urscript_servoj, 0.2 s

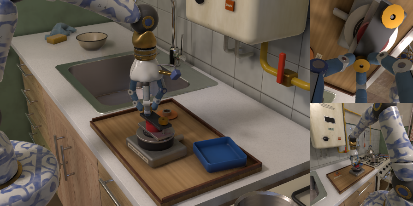R joints -10 16 -2 102 1 62 169, 490 61 137, 1 0 -100, -95 -32 -1, 24, tips 0 -20 147, 17 10 148, -18 10 148. Torso joints 542. Base. Camera 308 -961 660, 17 88 -44, 98 -20 -2
servoj([-0.1765, 0.2792, -0.0419, 1.7728, 0.0138, 1.0792, 2.9480])
rq_move(212)
set_thumb([0.000, -0.020, 0.147])
set_index([0.017, 0.010, 0.148])
set_middle([-0.018, 0.010, 0.148])
set_torso([0.542])
set_base([0.000, 0.000, 0.0000])

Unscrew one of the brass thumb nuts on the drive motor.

rq_move(242)
set_thumb([0.000, -0.010, 0.142])
set_index([0.003, 0.001, 0.140])
set_middle([-0.003, 0.002, 0.140])
